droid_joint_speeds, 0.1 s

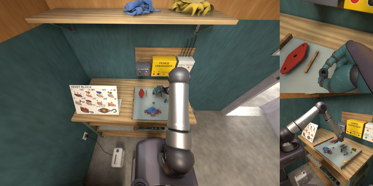R joints 5 63 -13 86 -80 -47 94, 643 27 103, -5 58 -81, 100 8 0, 4, tips 15 33 124, 16 61 125, 7 44 66, -10 40 58, -21 40 52. Torso joints 824. Base. Camera 20 156 864, 63 2 -78, 3 -100 0

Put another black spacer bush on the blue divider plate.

[-0.02, -0.29, 0.04, 0.70, -0.08, -0.25, -0.60, 1.00, 0.000, 0.000, 0.000, 0.000, 0.000, 0.000, 0.000, 0.000, 0.000, 0.000, 0.000, 0.000, -0.002, 0.005, -0.012, 0.000, 0.000, 0.000, 0.00]
